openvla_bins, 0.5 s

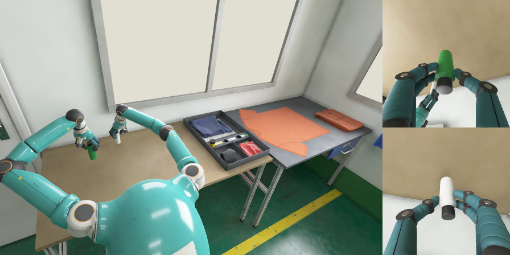R -490 46 1352, -37 63 69, -64 37 -68, 25, tips 0 -20 145, 12 21 146, -12 22 146. L -541 107 1084, -9 66 75, -100 -5 -7, 28, tips 0 22 145, 12 -22 146, -12 -24 146. Base. Camera 1727, 8 -83 -55

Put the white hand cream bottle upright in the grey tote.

159 117 82 128 128 128 18 128 131 127 128 124 127 128 125 127 128 128 128 128 128 128 28 128 128 128 128 128 128 128 128 128 128 128 128
